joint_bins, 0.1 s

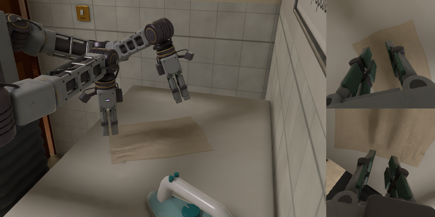R joints 86 4 -90 91 86 -89 58, 454 151 66, 1 0 -100, 48 -88 0, 32. L joints 51 47 -35 100 56 -99 56, 654 319 136, 34 -1 -94, 40 -91 15, 32. Torso joints 355. Camera 872 -640 584, -25 85 -46, 96 28 0

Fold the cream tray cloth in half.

128 128 128 128 128 128 128 72 135 117 119 110 117 128 127 73 128
